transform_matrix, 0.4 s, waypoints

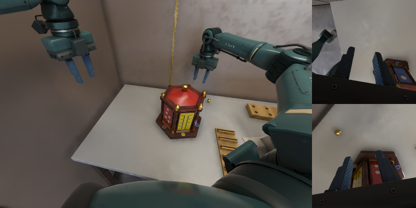R 500 -515 188, -1 0 -100, -93 -36 0, 42. L 521 4 331, 0 1 -100, 53 -85 -1, 34. Base. Head -28 43. Camera 103 -38 528, 65 -34 -68, -46 -89 0
right matrix: 0.362 -0.932 -0.006 0.500 -0.932 -0.362 0.003 -0.515 -0.005 0.004 -1.000 0.188; gripper: 0.042
left matrix: 0.847 0.532 0.001 0.521 0.532 -0.847 0.012 0.004 0.007 -0.010 -1.000 0.331; gripper: 0.034
base: 0.000 0.000 0.000
head: -0.482 0.742

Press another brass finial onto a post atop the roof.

right matrix: 0.223 -0.975 -0.007 0.469 -0.975 -0.223 -0.001 -0.620 -0.001 0.007 -1.000 0.071
left matrix: 0.847 0.532 0.001 0.521 0.532 -0.847 0.013 0.004 0.007 -0.010 -1.000 0.331
head: -0.481 0.742
